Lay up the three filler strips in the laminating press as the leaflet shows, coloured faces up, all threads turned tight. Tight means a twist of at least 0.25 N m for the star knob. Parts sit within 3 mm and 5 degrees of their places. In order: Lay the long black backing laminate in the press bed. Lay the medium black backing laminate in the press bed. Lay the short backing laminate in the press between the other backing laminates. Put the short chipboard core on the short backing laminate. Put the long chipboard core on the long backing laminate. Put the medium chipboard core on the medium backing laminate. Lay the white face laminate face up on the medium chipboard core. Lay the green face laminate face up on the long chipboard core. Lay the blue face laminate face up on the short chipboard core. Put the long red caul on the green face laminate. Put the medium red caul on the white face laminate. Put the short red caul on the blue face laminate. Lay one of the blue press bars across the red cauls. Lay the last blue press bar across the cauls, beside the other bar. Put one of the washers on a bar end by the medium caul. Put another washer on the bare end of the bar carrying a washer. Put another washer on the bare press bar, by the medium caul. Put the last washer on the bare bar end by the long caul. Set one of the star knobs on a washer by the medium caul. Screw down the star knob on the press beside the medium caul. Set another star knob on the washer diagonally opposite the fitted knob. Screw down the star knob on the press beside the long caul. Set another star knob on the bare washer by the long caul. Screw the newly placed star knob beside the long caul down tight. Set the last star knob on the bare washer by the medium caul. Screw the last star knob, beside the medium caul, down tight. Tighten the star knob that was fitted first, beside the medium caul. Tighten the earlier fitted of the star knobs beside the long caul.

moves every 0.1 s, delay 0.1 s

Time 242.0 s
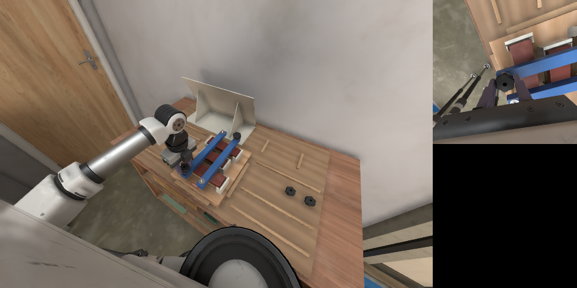C546 R468616328500600500576500565037e416570256

R500500500500555500500
R500500499500554501500
R500500499500554501500
R500500500500551501500
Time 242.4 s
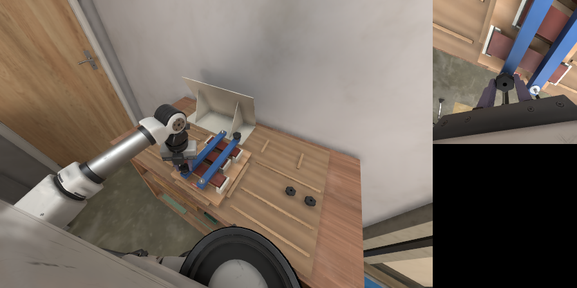C546 R468616328500600500599500488037e416572256

R500500500500532501500
R500500500500511501500
hold
hold
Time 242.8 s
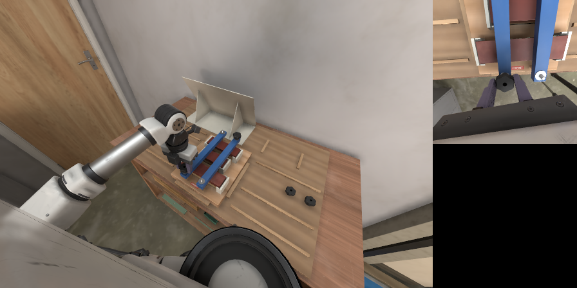C546 R468616328500600500592500461037e416574257

R500500500500500501511
hold
hold
hold
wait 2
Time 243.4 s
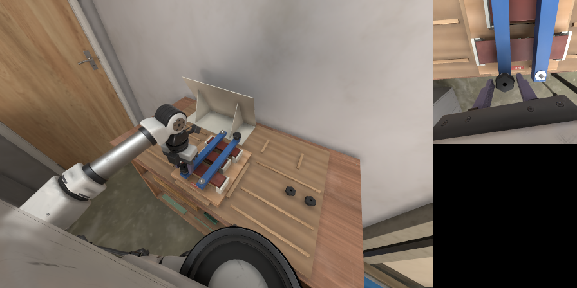C546 R468616328500600500592500461048e416574257

R500500500500488500500
R500500500500466500500
R500500500500451500500
R500500499500446500500
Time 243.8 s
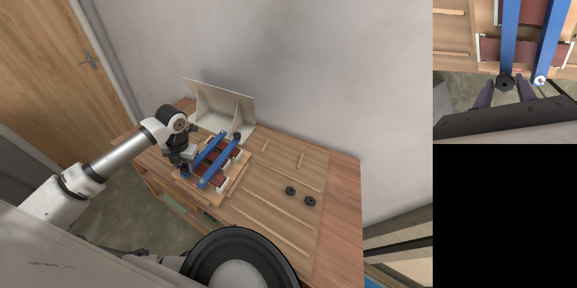C546 R468616328499600500600501493048e416571257

R499500500500446500500
R500500500500446500500
R500500500501445500500
R500500500501445500500
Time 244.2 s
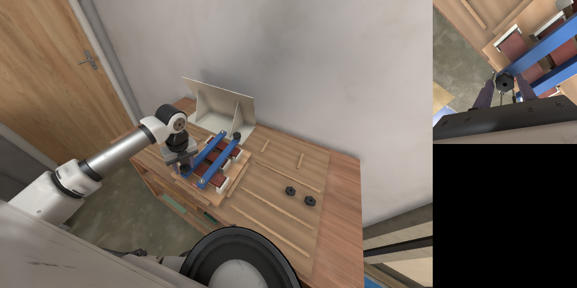C546 R468616328499600500573501568048e417565255

R500500500500446500500
R500500500500446500500
R500500500501446500500
R500500499501446500500
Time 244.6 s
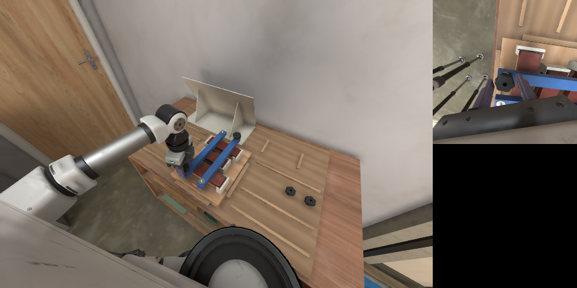C546 R468616328499600500500500600048e418559254

R500500500500446500500
R500500500500445500500
R500500500500445500500
R500499500501446500500
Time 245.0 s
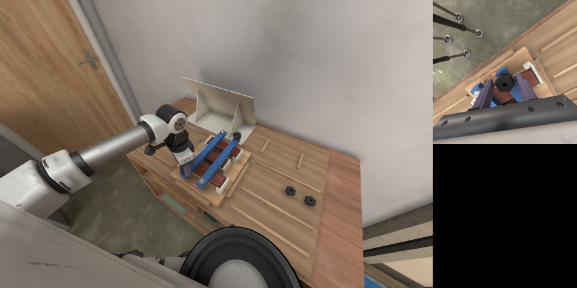C546 R468616328499600500426500568048e419552253

R500499500501446500500e504488498
R500500500500446500500e500498499
R500501500500446500500
R500500500500445500500e500501500
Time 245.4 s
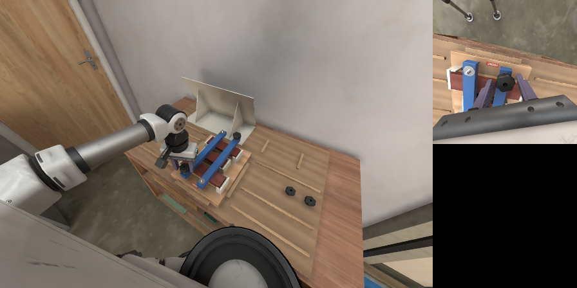C546 R468616328500600500400500493048e421548253

R500499500501445500500e500502500
R500500500501446500500e501496498
R500500500500446500500e499502500
R500500500500446500500e500501501
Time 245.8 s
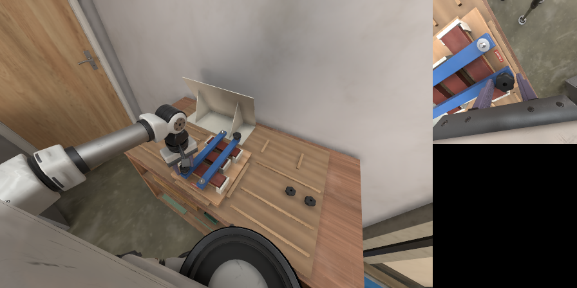C546 R468616328500600500438500422048e420549252

R500500500500446500500e499504501
R500500500500446501500e500501502
R500500500500445500500
R500500500500445500500
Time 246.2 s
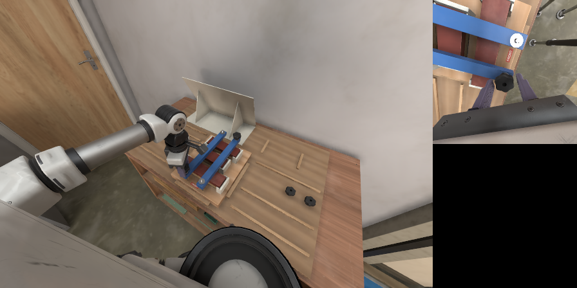C546 R468616328499600500515500401048e421547252

R500500500500458500500e505486499
R500500500500480500500
hold
hold
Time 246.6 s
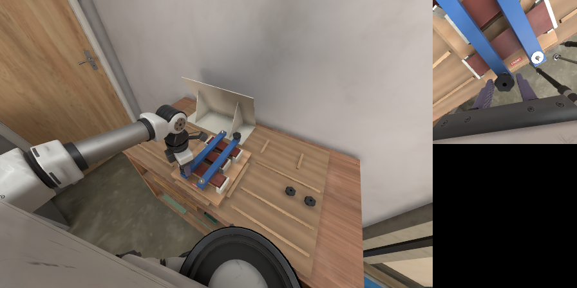C546 R468616328500600500560500420048e422544252

R500500500500500500480
hold
hold
hold
hold
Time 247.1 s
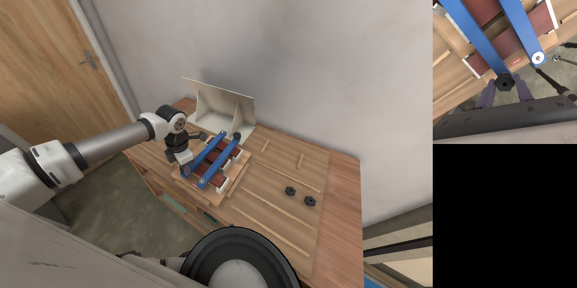C546 R468616328500600500560500420037e422544252

hold
R500500500500513500500
R500500500500535500500
R500500500500549500500
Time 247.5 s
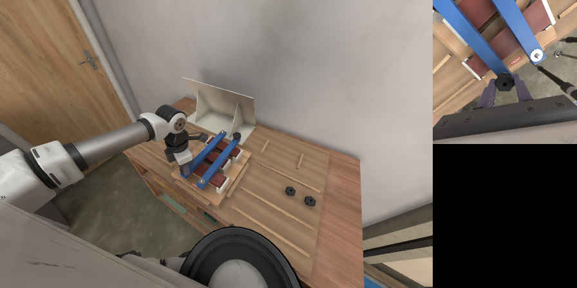C546 R468616328500600500539500408037e421546252

R500500500500554500500
R500500500499554500500e493522503
R500500500499554500500
R500500500499555500500
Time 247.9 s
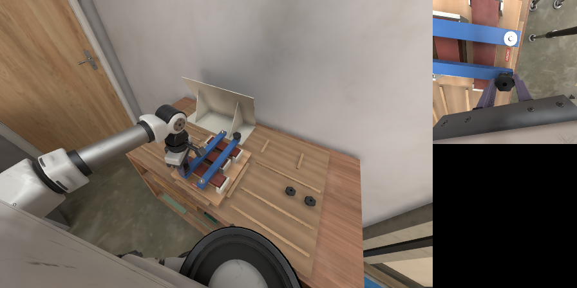C546 R468616328500600500460500408037e419554253

R500500499499555500500
R500500499499554500500
R500500499499554500500
R500500499499554500500
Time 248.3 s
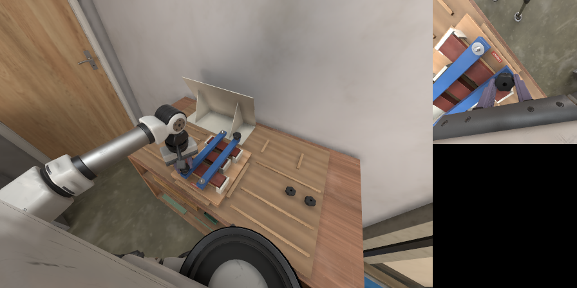C546 R468616328500600500406500467037e417561254

R500500499499555500500
R500500499499555500500
R500500499499554501500
R500500499499554501500
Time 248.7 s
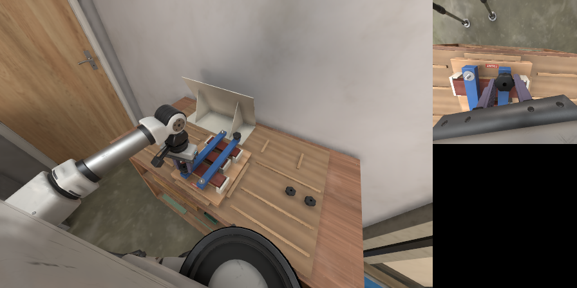C546 R468616328500600500412500547037e416567255

R500500499499555500500
R500500500500555500500e500505502
R500500500500554500500e501494500
R500500500500554500500
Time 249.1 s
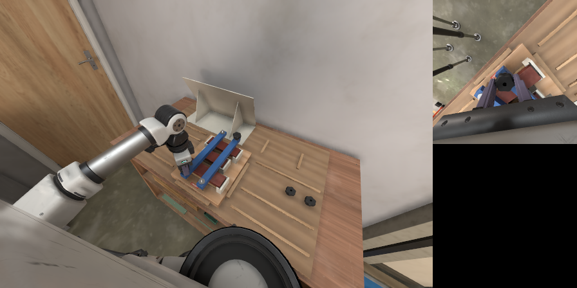C546 R468616328500600500474500597037e416569256

R500500500500554500500
R500500500500555500500e500503501
R500500500500555500500e501491499
R500500500500554500500
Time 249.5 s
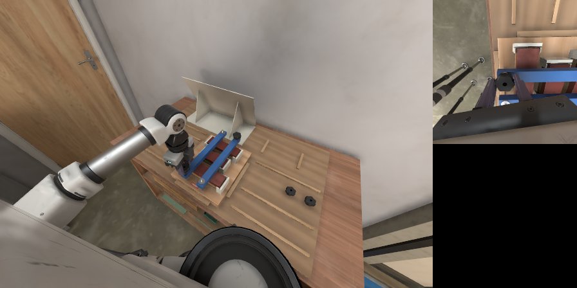C546 R468616328500600500554500584037e416569256

R500500500500554500500
R500500500500555501500
R500500500500555500500e501494500
R500500500500554500500e501491499
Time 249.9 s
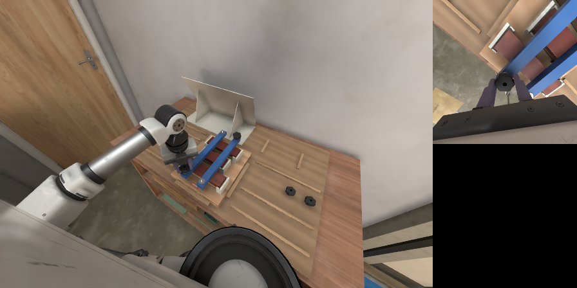C546 R468616328500600500598500518037e416570256

R500500500500554500500
R500500500500542500500
R500500500500521501500
hold
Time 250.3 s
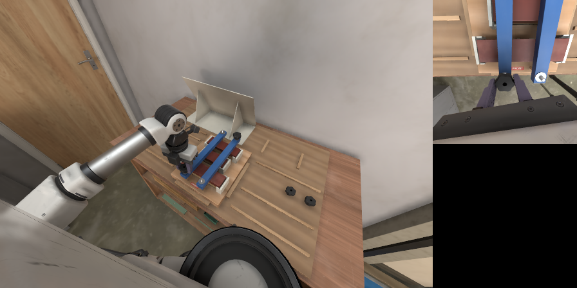C546 R468616328500600500592500461037e416572256

hold
R500500500500500500511
hold
hold
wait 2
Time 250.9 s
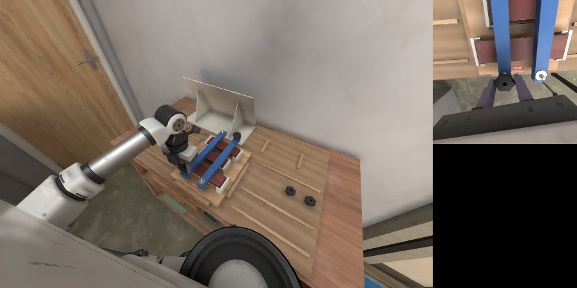C546 R468616328500600500592500460048e416572256

hold
R500500500500496501500
R500500500500477501500
R500500500500457500500
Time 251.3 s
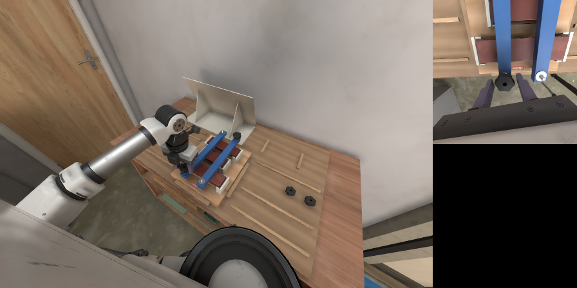C546 R468616328499600500597501474048e416571256

R500500500500447500500
R500500500500445500500
R500500500500446500500
R500500500501446500500
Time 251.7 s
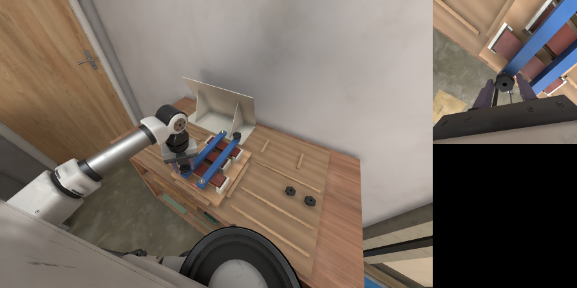C546 R468616328499600499586501552048e417565256

R500500500501445500500
R500500500500445500500
R500500500500446500500
R500500500500446500500
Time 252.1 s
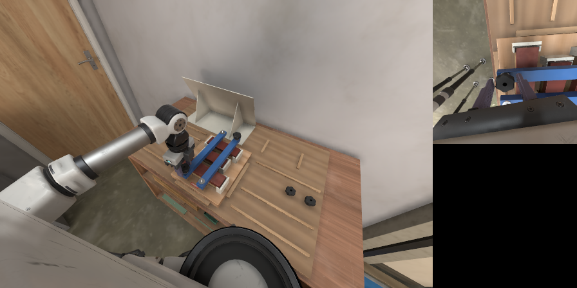C546 R468616328499600500520501598048e418559254

R500500500501446500500
R500500500501446500500
R500500499500446500500e505480496
R500500500500445500500
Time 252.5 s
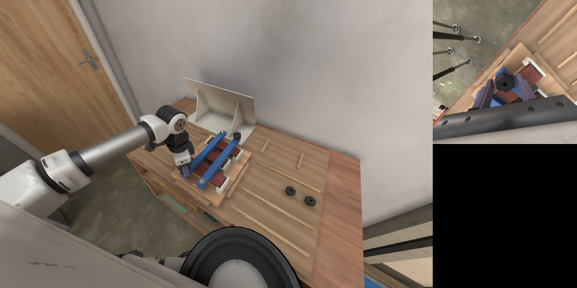C546 R468616328499600500442500582048e420551253

R500500500501445500500e504486497
R500499500501446500500e500500499
R500500500500446500500
R500500500500446500500e499505501
